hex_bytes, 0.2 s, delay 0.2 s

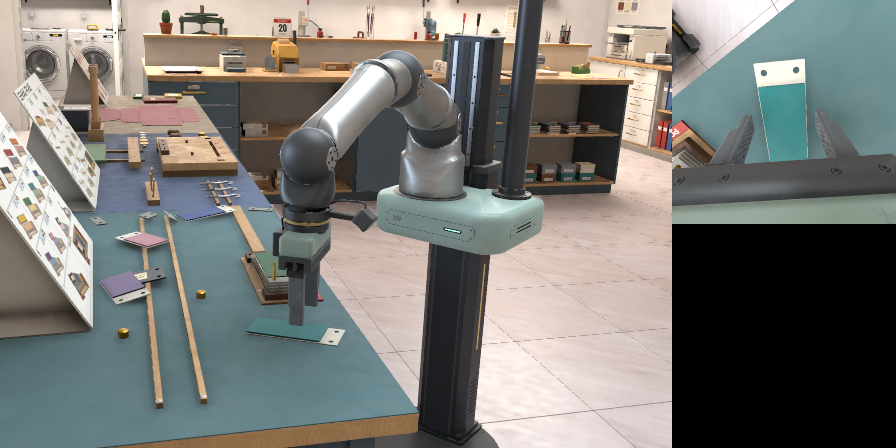R -31 429 1041, 0 100 0, -24 0 -97, 65. Camera 471, 1 28 96, 100 -4 0

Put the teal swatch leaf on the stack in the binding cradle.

7FC8048BD800800800683
